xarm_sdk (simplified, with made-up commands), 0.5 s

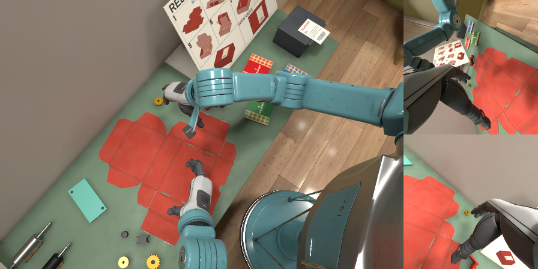R 579 -124 126, -10 3 -99, 96 -26 -11, 96, tips 15 -12 123, 21 106 124, 4 106 125. L 492 59 129, 57 1 -82, 0 100 1, 96, tips 15 12 123, 21 -106 124, 4 -106 125. Base. Camera 417 109 770, 13 -29 -95, -91 -42 0
right.set_servo_cartesian([579.5, -123.9, 125.8, -173.8, 0.0, 74.8])
right.set_gripper_position(850)
right.move_thumb(15.0, -12.0, 123.1)
right.move_index(21.2, 105.6, 124.2)
right.move_middle(4.1, 106.3, 125.3)
left.set_servo_cartesian([492.0, 58.6, 129.0, 179.5, 34.9, 179.7])
left.set_gripper_position(850)
left.move_thumb(15.2, 11.9, 123.1)
left.move_index(21.2, -105.6, 124.2)
left.move_middle(4.1, -106.2, 125.3)
base.move(0.0, 0.0, 0.0)

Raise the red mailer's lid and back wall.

right.set_servo_cartesian([579.4, -123.9, 125.2, -173.8, 0.0, 74.8])
left.set_servo_cartesian([491.4, 59.3, 128.1, 179.5, 34.9, 179.7])
left.set_gripper_position(639)
left.move_index(15.9, -105.7, 124.2)
left.move_middle(5.9, -43.6, 77.1)
